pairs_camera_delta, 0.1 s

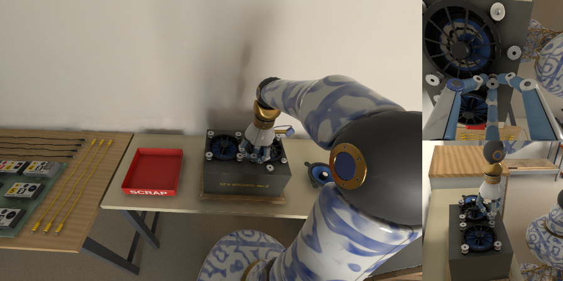R 151 52 636, 0 69 73, -49 63 -60, 21, tips 0 -18 147, 16 9 146, -17 10 146. Base. Camera 711, 0 -69 -73

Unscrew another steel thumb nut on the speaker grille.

position x=+0 y=-1 z=-1 rotation rx=+0.0 ry=+10.0 rz=+10.6 grip=+2 thumb thumb_x=+0 thumb_y=-1 thumb_z=-1 index index_x=+2 index_y=+1 index_z=-1 middle middle_x=-1 middle_y=+1 middle_z=-1 | base forward=+0 left=+0 turn_left=+0.0
